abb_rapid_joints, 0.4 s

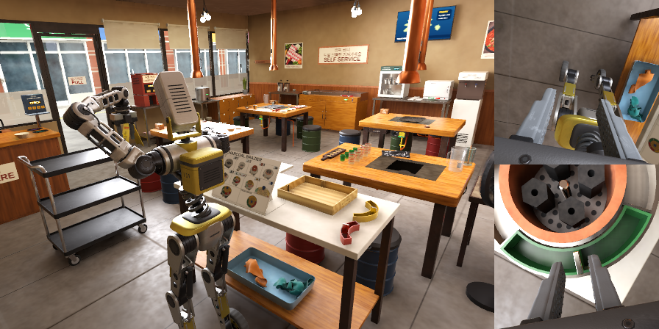R joints 83 33 -75 36 66 -106 140, 548 -416 167, -24 -20 -95, -66 76 1, 27. L joints -25 144 67 105 142 -97 61, 313 140 456, 0 0 -100, 0 -100 0, 46. Torso joints 475. Base. Camera -1083 805 798, 64 -69 -33, -74 -67 -3
T_ROB_R: MoveAbsJ [82.9,32.8,-75.2,36.3,66.2,-106.1,139.8], vmax, fine, tool0;
T_ROB_R: g_MoveTo 26.6;
T_ROB_L: MoveAbsJ [-25.4,143.8,67.1,104.7,142.4,-97.2,61.4], vmax, fine, tool0;
T_ROB_L: g_MoveTo 45.6;
Set_torso [474.6];
Set_base [0.0,0.0,0.0];

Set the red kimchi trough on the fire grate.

T_ROB_R: MoveAbsJ [86.9,32.6,-74.4,36.0,65.4,-110.5,138.6], vmax, fine, tool0;
T_ROB_R: g_MoveTo 28.4;
Set_base [0.2,-0.1,0.0];
